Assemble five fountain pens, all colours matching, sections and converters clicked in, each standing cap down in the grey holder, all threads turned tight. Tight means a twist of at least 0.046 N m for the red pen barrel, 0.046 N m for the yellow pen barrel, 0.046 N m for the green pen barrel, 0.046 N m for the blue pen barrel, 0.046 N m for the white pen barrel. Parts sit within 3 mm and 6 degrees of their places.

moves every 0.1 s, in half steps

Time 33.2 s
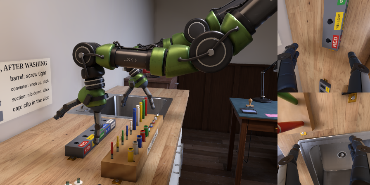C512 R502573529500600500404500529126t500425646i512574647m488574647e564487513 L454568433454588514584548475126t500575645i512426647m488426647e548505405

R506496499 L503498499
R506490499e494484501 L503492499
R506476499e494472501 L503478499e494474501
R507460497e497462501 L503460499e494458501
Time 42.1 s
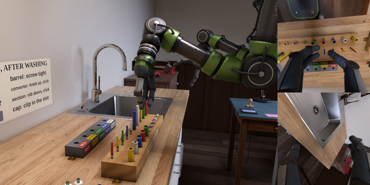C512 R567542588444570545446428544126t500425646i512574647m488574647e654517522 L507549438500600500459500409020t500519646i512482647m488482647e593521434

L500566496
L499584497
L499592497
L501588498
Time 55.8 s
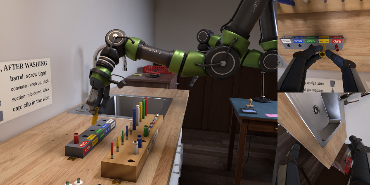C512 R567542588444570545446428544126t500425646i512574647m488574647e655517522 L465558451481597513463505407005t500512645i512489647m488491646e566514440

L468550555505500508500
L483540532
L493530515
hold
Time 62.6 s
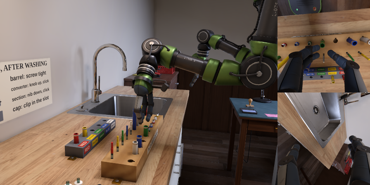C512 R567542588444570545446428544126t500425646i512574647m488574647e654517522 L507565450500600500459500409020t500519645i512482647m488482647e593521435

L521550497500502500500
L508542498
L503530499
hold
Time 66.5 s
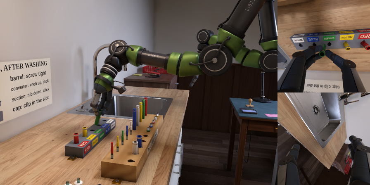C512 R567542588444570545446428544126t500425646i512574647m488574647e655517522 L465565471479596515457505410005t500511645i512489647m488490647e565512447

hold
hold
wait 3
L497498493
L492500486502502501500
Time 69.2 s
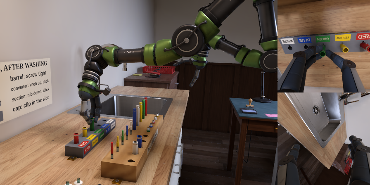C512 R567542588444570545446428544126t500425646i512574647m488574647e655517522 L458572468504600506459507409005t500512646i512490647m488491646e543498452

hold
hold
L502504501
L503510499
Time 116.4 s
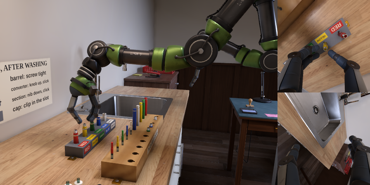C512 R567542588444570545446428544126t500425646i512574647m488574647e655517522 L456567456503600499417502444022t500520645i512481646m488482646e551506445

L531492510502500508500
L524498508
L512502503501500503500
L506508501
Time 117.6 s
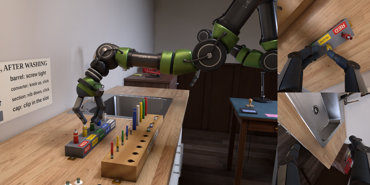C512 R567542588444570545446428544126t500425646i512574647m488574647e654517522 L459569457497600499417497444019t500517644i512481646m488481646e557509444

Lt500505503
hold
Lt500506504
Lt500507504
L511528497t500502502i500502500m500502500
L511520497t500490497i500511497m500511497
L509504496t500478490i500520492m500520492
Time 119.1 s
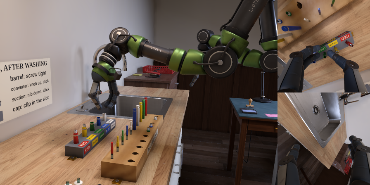C512 R567542588444570545446428544126t500425646i512574647m488574647e655517522 L474555458499600500425499434017t500518646i512483647m488484647e569514443

L644482514498466499500
L643498513498466499500
L634516512498468499500
L616534511498474499500
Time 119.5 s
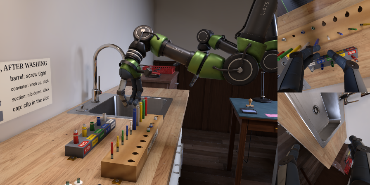C512 R567542588444570545446428544126t500425646i512574647m488574647e654517522 L497553461499600499438499421018t500518646i512483647m488483647e584519440

L591552509500478500500
L565570505500480500500
L541586502501482498500
L523590500501486498500
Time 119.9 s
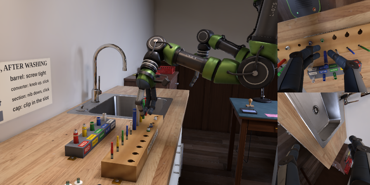C512 R567542588444570545446428544126t500425646i512574647m488574647e654517522 L509563462499600499448498414018t500518646i512483647m488483647e594521436

L512582500500490500500
L506562501500494500500
L504542500
L503524499500498500500
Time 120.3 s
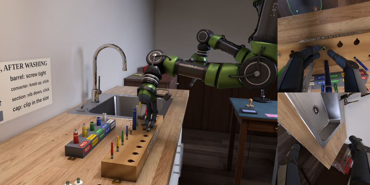C512 R567542588444570545446428544126t500425646i512574647m488574647e654517522 L511575462499600499452499412018t500518646i512483647m488483647e595521436

hold
hold
hold
L501502498t500496500i500505500m500504500
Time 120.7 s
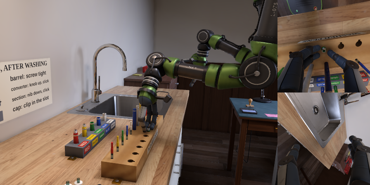C512 R567542588444570545446428544126t500425646i512574647m488574647e654517522 L511576462499600499453499412018t500518646i512483647m488483647e595521436

L502504497t500495500m500505500
Lt500495500i500505500m500505500
Lt500495500i500505500m500505500
Lt500495500i500505500m500505500
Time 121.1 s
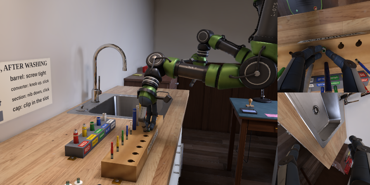C512 R567542588444570545446428544126t500425646i512574647m488574647e654517522 L511576462499600499453499412007t500513646i512488647m488489647e595521436

Lt500495500i500505500m500505500
Lt500494500i500501500m500505500
L501502498t500498499i500502499m500501499
L501496498t500496498i500504498m500502499
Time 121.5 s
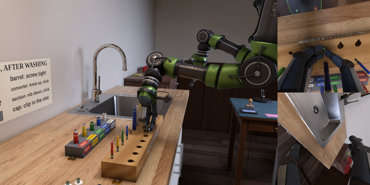C512 R567542588444570545446428544126t500425646i512574647m488574647e654517522 L511576462499600499453498412002t500510646i512488647m488493646e595521436

L503488499t500494496i500508497m500503498
L503468499t500492496i500509497m500505498
L503444499
L501418498500504500500t500494498
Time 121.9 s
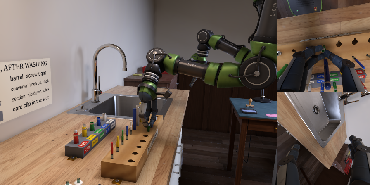C512 R567542588444570545446428544126t500425646i512574647m488574647e654517522 L511571462499600499453499412000t500508644i512489647m488497645e595521436

L497396501501508498500i500510496
L487382502501514498500t500495498
L476378504502518497500
L464392506500520496500
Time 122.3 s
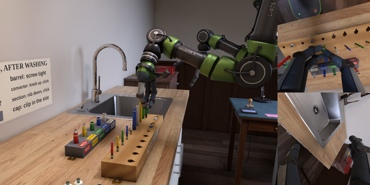C512 R567542588444570545446428544126t500425646i512574647m488574647e654517522 L508552462500600500446500416000t500508645i512489647m488497645e592520438

L453412508500520496500
L440440512500520496500
L428462514502522497500
L410490520502524497500
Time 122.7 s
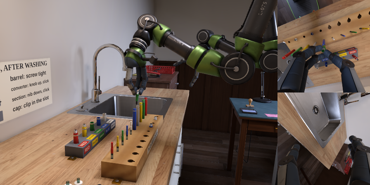C512 R567542588444570545446428544126t500425646i512574647m488574647e654517522 L498543465503600500437502423000t500508645i512489647m488497645e581518442

L395512522502528497500
L384534524502530497500
L381548525502530497500
L385556523501528498500
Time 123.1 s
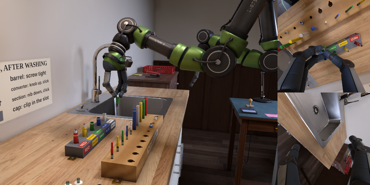C512 R567542588444570545446428544126t500425646i512574647m488574647e654517522 L479548468506600500425505434000t500508645i512489647m488497645e568514447

L392558522503526499500
L410550520503520499500
L427540516503514499500
L451528510502508501500
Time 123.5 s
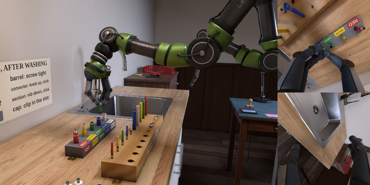C512 R567542588444570545446428544126t500425646i512574647m488574647e655517522 L464556472508600500418507443000t500508645i512489647m488497645e556507450

L470520507
L486510503501502503500t500495498i500511495
L494504501
hold
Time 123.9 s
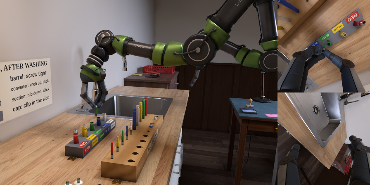C512 R567542588444570545446428544126t500425646i512574647m488574647e655517522 L461558472507600500417506444000t500508645i512489647m488497645e553505451

hold
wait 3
L498498496
L491500492501500498500
L484504488
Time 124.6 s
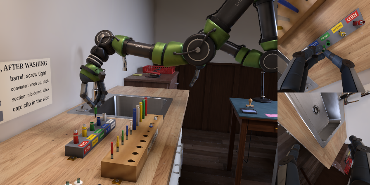C512 R567542588444570545446428544126t500425646i512574647m488574647e655517522 L460558472507600500417506444000t500508645i512489647m488497645e552505451

L481510486502500497500
L484514488
L490516494
L498520496
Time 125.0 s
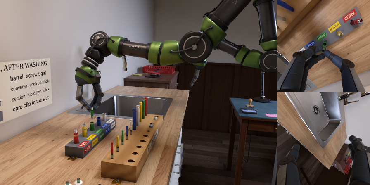C512 R567542588444570545446428544126t500425646i512574647m488574647e655517522 L457560470509600501417508444000t500508645i512489647m488497645e549503451

L501526498
L503528499
L503530499
L503528499
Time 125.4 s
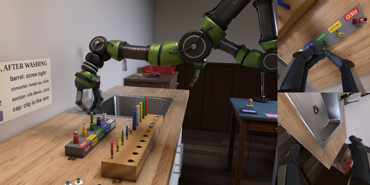C512 R567542588444570545446428544126t500425646i512574647m488574647e655517522 L457565470509600501417508444000t500508645i512489647m488497645e549502451

L503528499
L501526498
L501526498
L501522498
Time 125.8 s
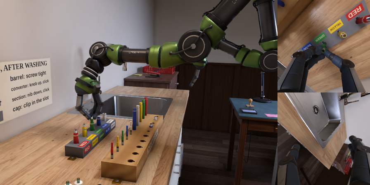C512 R567542588444570545446428544126t500425646i512574647m488574647e655517522 L457570470509600501417508444000t500508645i512489647m488497645e548502451

L503518499
L503510499
hold
hold
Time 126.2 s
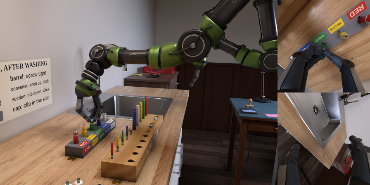C512 R567542588444570545446428544126t500425646i512574647m488574647e655517522 L457571470508600501417508444000t500508645i512490646m488497645e548502451

L503504499
hold
hold
L503502499t500498499i500505498
Lt500501500i500501500m500501500
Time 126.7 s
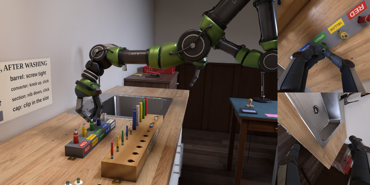C512 R567542588444570545446428544126t500425646i512574647m488574647e655517522 L457572470508600501417508444000t500508645i512489646m488497645e548502451

L503500499t500502500i500499500m500498500
Lt500503500i500497500m500497500
Lt500504500i500496500m500495500
L504498498t500509501i500492500m500489501
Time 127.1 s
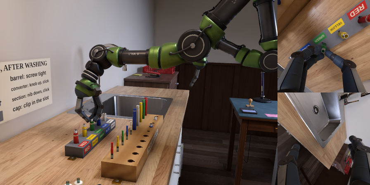C512 R567542588444570545446428544126t500425646i512574647m488574647e655517522 L457572470509600501417508444005t500512645i512486646m488494644e548502451

L504488498499500502500t500510501i500490500m500488502
L504480498t500507501i500495500m500489502
L509474501499500506500i500499500
L514474504499500509500
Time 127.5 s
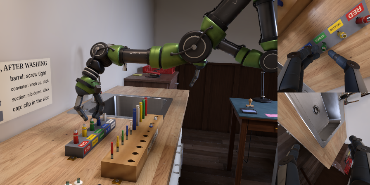C512 R567542588444570545446428544126t500425646i512574647m488574647e655517522 L458569470507600501417506444022t500520646i512480646m488483646e549503451

L526478507498500511500m500498500
L531486510498500511500
L532494508499500509500
L522498507
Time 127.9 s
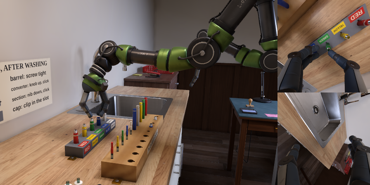C512 R567542588444570545446428544126t500425646i512574647m488574647e655517522 L462567471501600500417501444022t500520646i512481646m488481646e556507450

L512502503
L506508501
L503512499
L504514498
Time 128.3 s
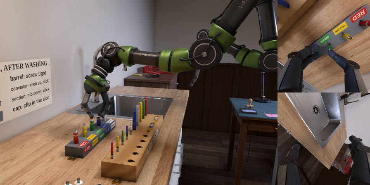C512 R567542588444570545446428544126t500425646i512574647m488574647e655517522 L463568472500600500417500444021t500519645i512481646m488481646e557508450

L504518498
L507524497
L508530495t500502501
L508536495
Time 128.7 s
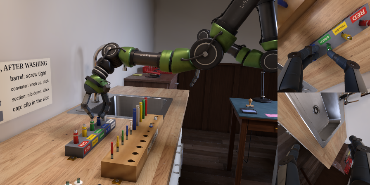C512 R567542588444570545446428544126t500425646i512574647m488574647e655517522 L462569472499600500417499444019t500517644i512481646m488481646e557508450

L508536495t500504502
L509534496t500506503
hold
Lt500508504
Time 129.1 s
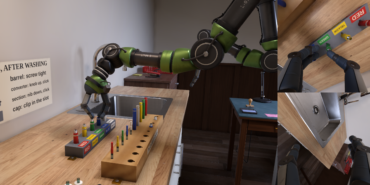C512 R567542588444570545446428544126t500425646i512574647m488574647e654517522 L462569471497600499417497444019t500517643i512481646m488481646e558508450

Lt500508504
Lt500509505
L509530496t500503502i500502499m500502499
L509522496t500490497i500511496m500511496
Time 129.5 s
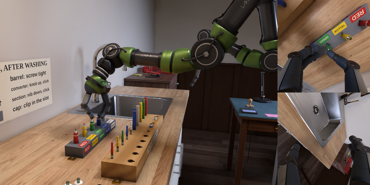C512 R568542588444570545446428544126t500425646i512574647m488574647e654517522 L462569471497600499417497444018t500517643i512481646m488482646e558508450

L509508496t500477489i500522491m500521491
L508484498t500469482i500527487m500527487
L514456500502496497500t500475486i500520491m500519491
L521424501500494500500t500516508i500487506m500487506
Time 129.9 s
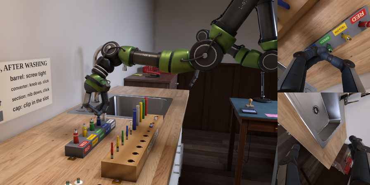C512 R566542588444570545446428544126t500425646i512574647m488574647e654517522 L463566471500600500418500443000t500499635i512498640m488498640e558509449

L547420501500490500500t500519510m500485507
L572426502500488500500t500518509i500486506
L595436502500484500500
L616450503500482500500
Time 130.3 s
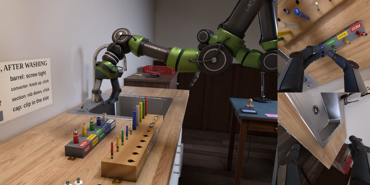C512 R567542588444570545446428544126t500425646i512574647m488574647e655517522 L475554472499600500422499438017t500518645i512484647m488484646e565512448

L629466505498480499500
L638484506498478499500
L635504506498476499500
L629524505500478500500
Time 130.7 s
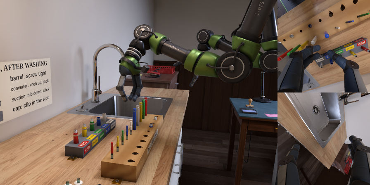C512 R567542588444570545446428544126t500425646i512574647m488574647e654517522 L496552473499600499430499429018t500518645i512483647m488483647e580518445

L611546503500480500500
L592566503500482500500
L570580501499484497500
L551592501499488497500
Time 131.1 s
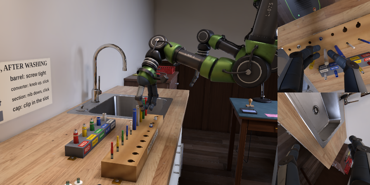C512 R567542588444570545446428544126t500425646i512574647m488574647e654517522 L511562474499600499438498422018t500518645i512483647m488483647e591520439

L532588501501490498500
L519578500500494500500
L510558499
L506538499500498500500
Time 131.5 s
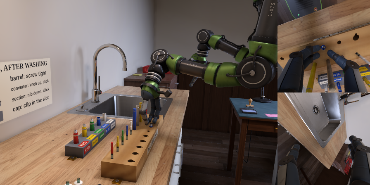C512 R567542588444570545446428544126t500425646i512574647m488574647e654517522 L514574474499600499440498420018t500518645i512483647m488483647e594521438

L503522499
hold
L501504498
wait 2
L501502498t500495500i500505500m500505500
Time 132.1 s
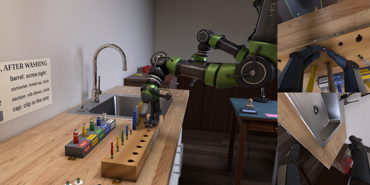C512 R567542588444570545446428544126t500425646i512574647m488574647e654517522 L514576474500600499441499419018t500518645i512483647m488483647e594521438

L501504498
Li500505500
Lt500495500i500505500m500505500
Lt500495500i500505500m500505500
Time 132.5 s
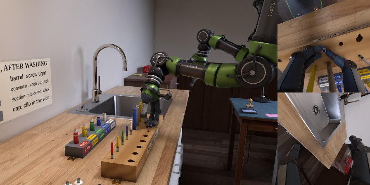C512 R567542588444570545446428544126t500425646i512574647m488574647e654517522 L514576474500600499441499419008t500513645i512488647m488488647e594521438

Li500505500m500505500
Lt500495500i500501500m500505500
L500502496t500501500m500505500
L500496496t500497499i500503499m500501499
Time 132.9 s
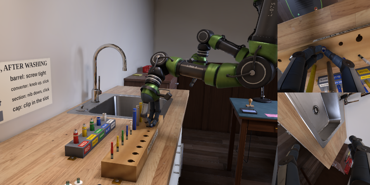C512 R567542588444570545446428544126t500425646i512574647m488574647e654517522 L514576474500600499441499419002t500510646i512488647m488493647e594521438

L502488497t500495497i500506497m500502498
L501468498t500491496i500509497m500504497
L503446499
L500416500500502500500t500494497
